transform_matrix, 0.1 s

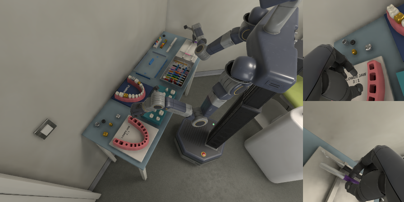R 434 -566 45, 0 0 -100, -3 -100 0, 0, tips 15 37 124, 16 58 125, 7 44 70, -10 41 62, -21 39 56. L 475 415 174, 0 0 -100, -97 -26 0, 8, tips 15 -31 124, 15 -63 125, 6 -44 75, -10 -40 66, -21 -39 60. Base. Camera 201 781 1025, 25 -48 -84, -89 -46 0
right matrix: 0.999 -0.034 0.000 0.434 -0.034 -0.999 0.001 -0.566 0.000 -0.001 -1.000 0.045; gripper: 0.000; thumb: 0.015 0.037 0.124; index: 0.016 0.058 0.125; middle: 0.007 0.044 0.070; ring: -0.010 0.041 0.062; little: -0.021 0.039 0.056
left matrix: 0.257 -0.966 -0.002 0.475 -0.966 -0.257 0.001 0.415 -0.002 0.002 -1.000 0.174; gripper: 0.008; thumb: 0.015 -0.031 0.124; index: 0.015 -0.063 0.125; middle: 0.006 -0.044 0.075; ring: -0.010 -0.040 0.066; little: -0.021 -0.039 0.060
base: 0.000 0.000 0.000

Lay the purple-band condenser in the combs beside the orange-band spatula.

right matrix: 0.999 -0.033 0.000 0.434 -0.033 -0.999 0.002 -0.566 0.000 -0.002 -1.000 0.054; thumb: 0.016 0.041 0.123; index: 0.016 0.052 0.123; middle: 0.007 0.044 0.067; ring: -0.010 0.041 0.059; little: -0.021 0.040 0.054
left matrix: 0.257 -0.966 -0.002 0.475 -0.966 -0.257 0.002 0.415 -0.002 0.002 -1.000 0.174; thumb: 0.015 -0.030 0.125; index: 0.015 -0.064 0.126
